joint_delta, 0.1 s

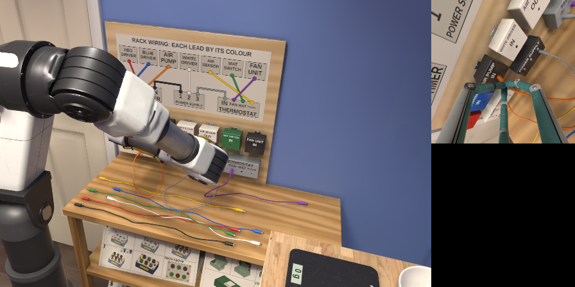R joints 37 31 -72 102 -5 -74 -100, 665 -109 954, 76 -9 -64, -63 8 -77, 0, tips 0 2 196, 4 6 200, -4 6 201. Torso joints 514. Base. Camera -521 -507 1629, 86 12 -50, 17 -99 4

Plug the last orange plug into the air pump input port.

R499501501496490505505501t500489500i498495494m502496494 B500500500
